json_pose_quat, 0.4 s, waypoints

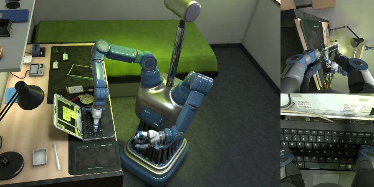R 515 -227 34, 15 -15 -98, -69 -72 0, 115, tips 0 -84 107, 15 80 112, -16 85 108. L 538 115 120, 66 -73 -20, 12 -16 98, 30, tips 0 27 116, 15 -26 117, -16 -25 117. Camera 1386 570 1324, -65 -37 -67, -56 82 9
{"right": {"position": [0.515, -0.227, 0.034], "rotation": [0.041, 0.923, -0.370, 0.096], "gripper": 0.115, "thumb": [0.000, -0.084, 0.107], "index": [0.015, 0.080, 0.112], "middle": [-0.016, 0.085, 0.108]}, "left": {"position": [0.538, 0.115, 0.120], "rotation": [0.587, 0.726, 0.271, 0.234], "gripper": 0.030, "thumb": [0.000, 0.027, 0.116], "index": [0.015, -0.026, 0.117], "middle": [-0.016, -0.025, 0.117]}}

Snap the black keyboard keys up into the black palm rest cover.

{"right": {"position": [0.515, -0.227, 0.028], "rotation": [0.039, 0.923, -0.371, 0.098], "index": [0.015, 0.081, 0.111], "middle": [-0.016, 0.083, 0.110]}}
